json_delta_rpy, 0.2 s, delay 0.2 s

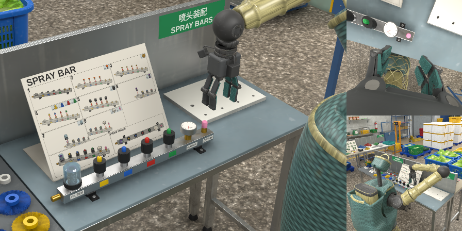R 531 -82 191, 1 0 -100, -14 -99 0, 70. Base. Camera -344 1092 1050, 56 -63 -54, -72 -69 4

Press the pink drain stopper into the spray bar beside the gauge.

{"arm": {"position": {"x": -3.2, "y": 0.5, "z": 3.2}}}
